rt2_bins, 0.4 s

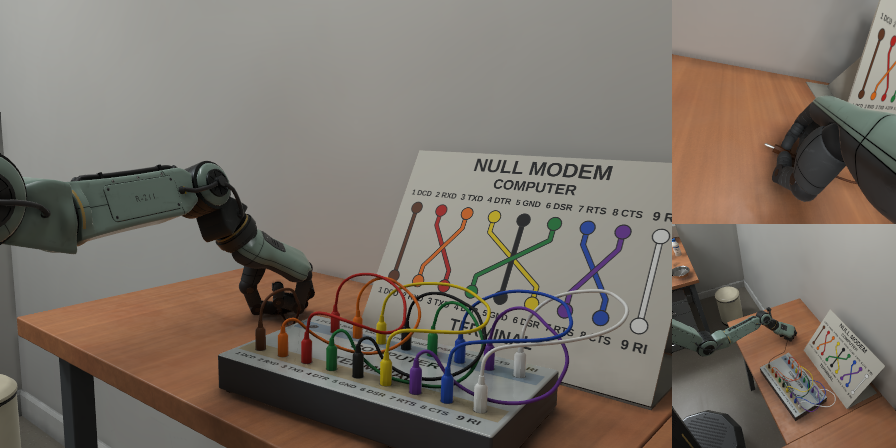R 579 -484 -2, 24 1 -97, 7 -100 0, 0, tips 22 44 127, 25 67 130, 8 52 82, -13 49 73. Base. Camera -465 -399 326, 97 -17 -17, -17 -99 0

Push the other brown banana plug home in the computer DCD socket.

0 127 128 142 121 137 134 255 127 122 132 127 133 131 128 128 124 128 129 125 128 128 128
